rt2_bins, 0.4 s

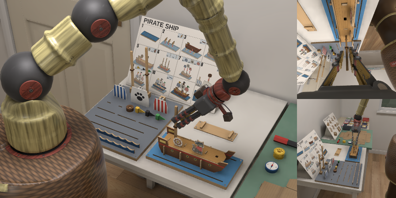R 529 -104 153, -14 63 -76, -98 -21 1, 20. Base. Camera -507 -922 1207, 59 55 -59, 67 -74 -2

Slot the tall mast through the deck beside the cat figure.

0 165 123 152 128 128 128 208 128 128 128
